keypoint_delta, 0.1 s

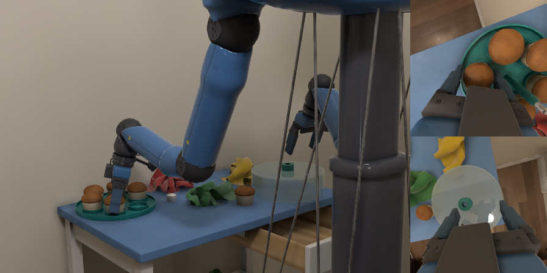R 298 434 1897, -22 92 32, 83 0 56, 94. L -281 545 1695, -25 97 -3, -13 0 99, 72. Base. Camera 1401, -1 20 98, 100 3 0

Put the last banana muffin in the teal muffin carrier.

R500500500 L505488499499499501496499501
